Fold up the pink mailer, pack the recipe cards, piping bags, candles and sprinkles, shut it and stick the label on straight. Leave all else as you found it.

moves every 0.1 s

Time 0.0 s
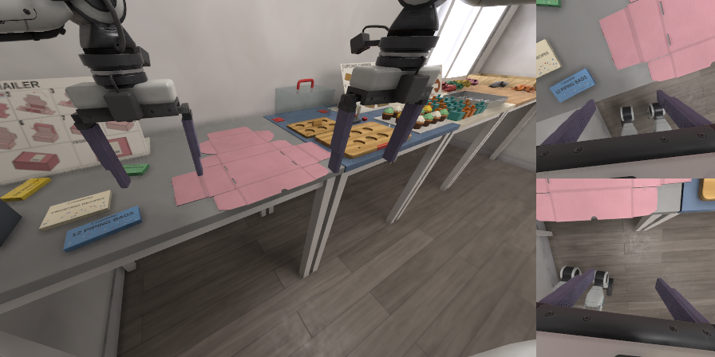C536 R548553330500600500596500529128e603492279 L446557325500600500596500529128e406502262

hold
R500498500 L500498500
R500491500e500491500 L500491500e500491500
R500483500e500482500 L500483500e500482500
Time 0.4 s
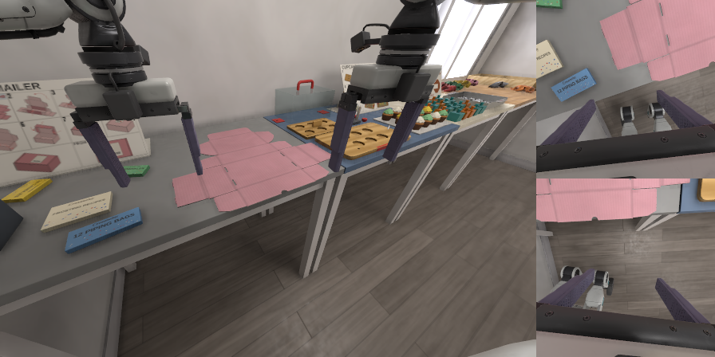C536 R548552330500600500596500529128e603493278 L446557325500600500596500529128e406503262

R500477500e500478500 L500477500e500478500
R500474500e499478499 L500474500e501478500
R500476500e499478499 L500476500e501479500
R500479500e500480500 L500479500e500479500
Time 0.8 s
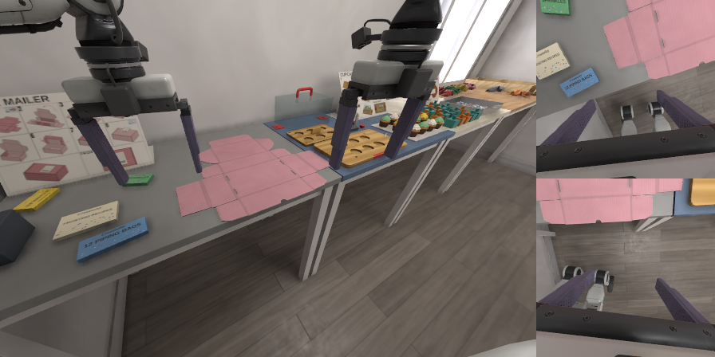C536 R549551330500600500596500529128e603492278 L446555325500600500596500529128e406502262

R500480500e500480500 L500480500e500479500
R500481500e500480500 L500480500e500480500
R500483500e501481500 L500483500e499481500
R500489500e502484501 L500489500e498484500
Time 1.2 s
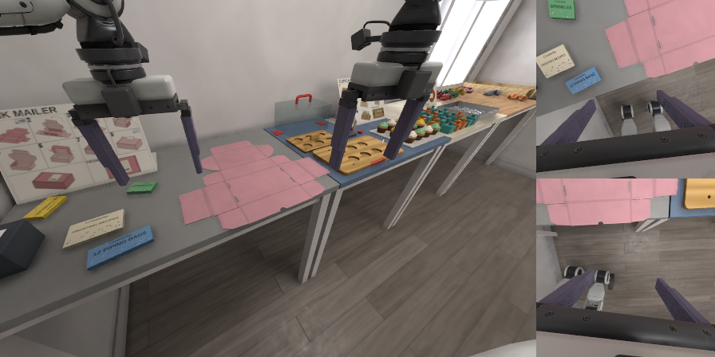C536 R548552330500600500596500529128e603492278 L446556325500600500596500529128e406502262

hold
hold
hold
hold
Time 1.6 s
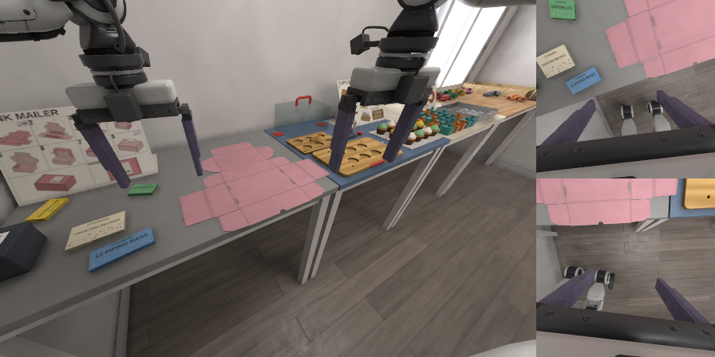C536 R549553330500600500596500529128e603492279 L446557325500600500596500529128e406502262

hold
B500500498
B500500491
B500500480
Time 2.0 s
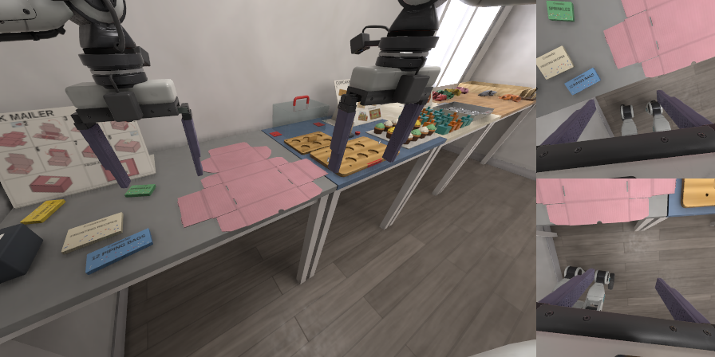C536 R549553330500600500596500529128e603492279 L446557325500600500596500529128e406502261

R501500500 L501500500 B500500467
B500500456
B500500447
R501500499 L501500501 B500500439
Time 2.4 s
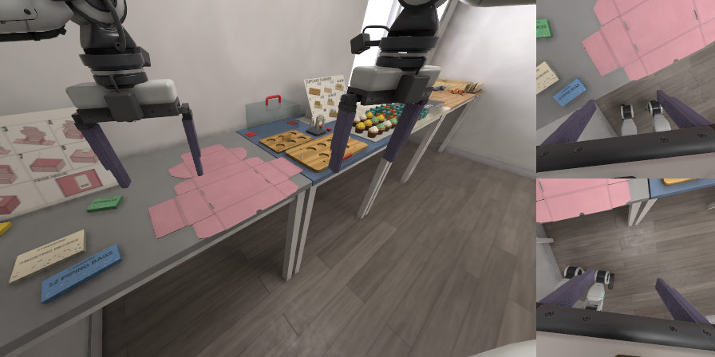C536 R549553330500600500596500529128e601492281 L446557325500600500596500529128e405502259

B500500432
L501500500 B500500427
B500500425
B500500425
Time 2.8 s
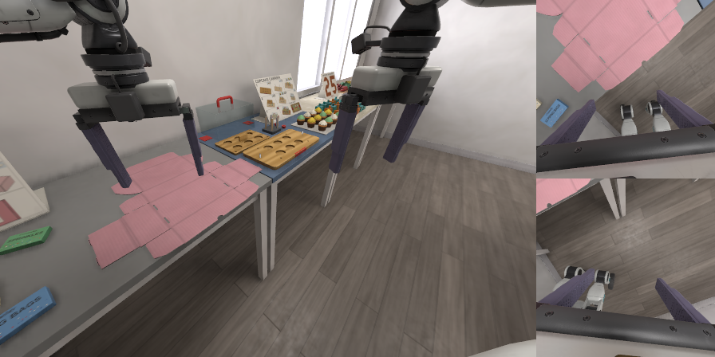C536 R549553330500600500596500529128e601492281 L446557325500600500596500529128e405502259

B500500426
B500500429
B500500434
B500500442
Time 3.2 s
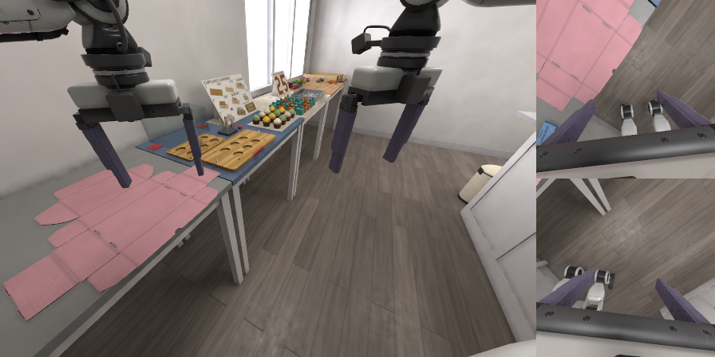C536 R549553330500600500596500529128e603492278 L446557325500600500596500529128e406502262

B500500451
B500500460
B500500471
L499500499 B500500483
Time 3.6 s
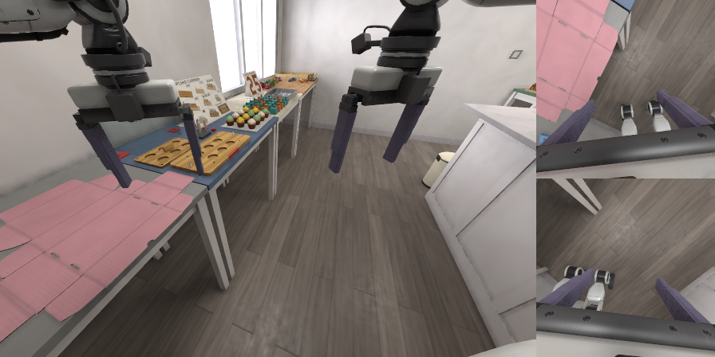C536 R549553330500600500596500529128e603492279 L446557325500600500596500529128e406502261

R498500501 L498500499 B501500494
B508500500
B519500501
B532500500
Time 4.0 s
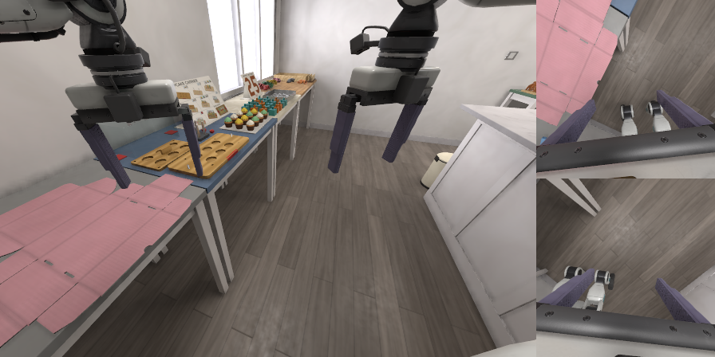C536 R548553330500600501596500529128e603492277 L446557325500600501596500529128e406502260

R500501502 B543500499
B551500500
B557500500
B561500500
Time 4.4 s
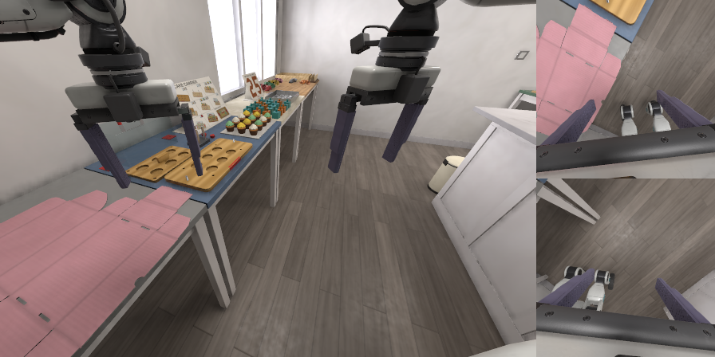C536 R548553330500600500596500529128e604492276 L446557325500600500596500529128e407502258

B563500500
B563500500
B560500499
B555500499
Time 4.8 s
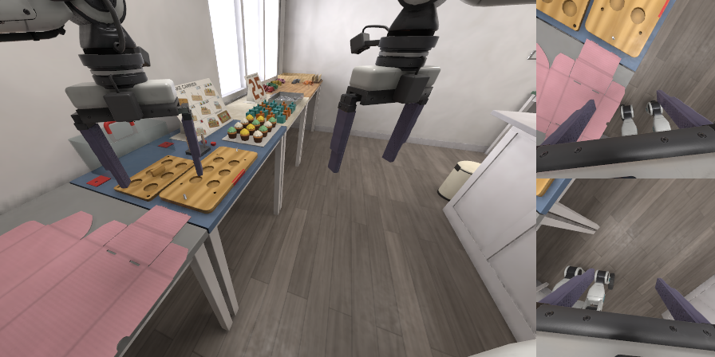C536 R548553330500600500596500529128e603492278 L446557324500600500596500529128e406502261

B548500500
B539500500
B528500500
B516500500
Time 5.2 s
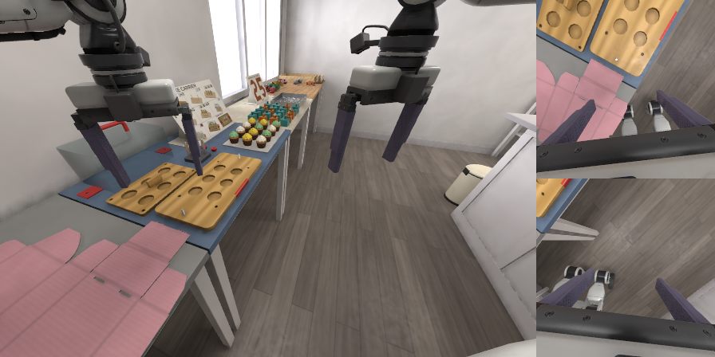C537 R548553330500600500596500529128e603492277 L446557324500600500596500529128e406501260

B506500501
B500500507
B499500517
B500500527
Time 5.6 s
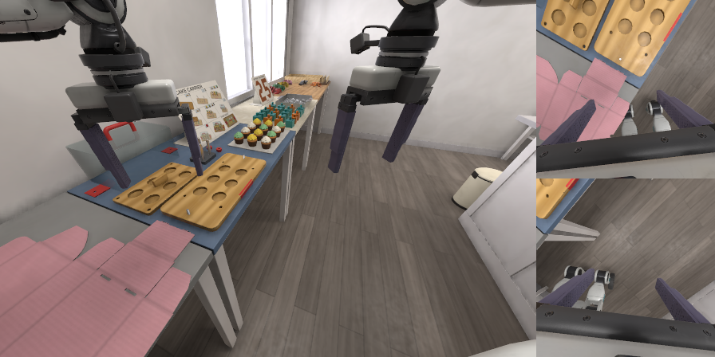C536 R548553330500600500596500529128e603492279 L446557325500600500596500529128e406502262

B500500537
R499500500 L499500500 B500500546
B501500554
R499500500 B501500560
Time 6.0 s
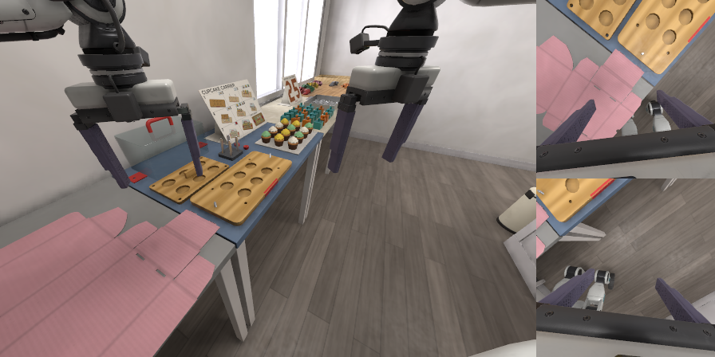C536 R548553330500600500596500529128e604492276 L445557324500600500596500529128e407502264

R499500501 L499500500 B500500566
B500500572
B500500576
B500500577
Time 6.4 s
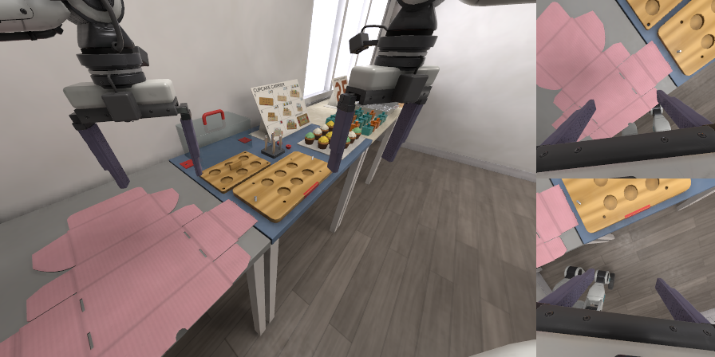C536 R548552330500600500596500529128e603492279 L445557324500600500596500529128e406502261

B500500578
R500500500 B500500578
B500500576
B500500572
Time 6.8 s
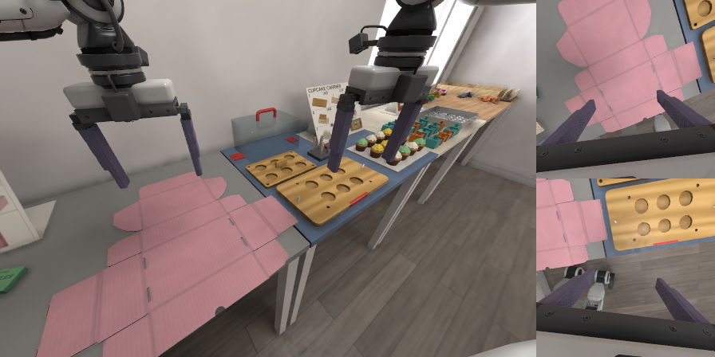C536 R548553330500600500596500529128e604491276 L445557324500600500596500529128e407502264

B500500567
B500500561
B500500555
B500500547
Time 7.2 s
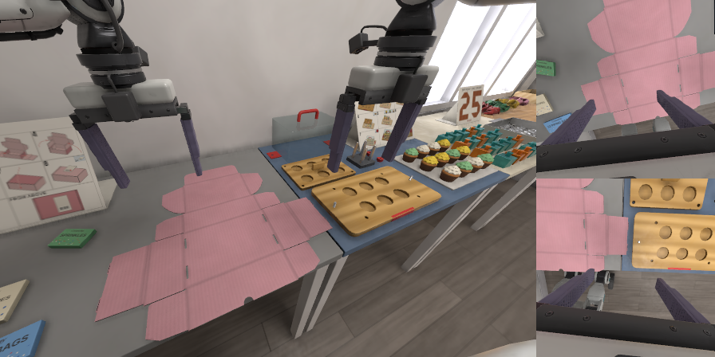C536 R548553330500600500596500529128e604491277 L445557324500600500596500529128e406502263

B500500538
R501500500 L501500500 B500500528
B500500518
R501500499 B500500508
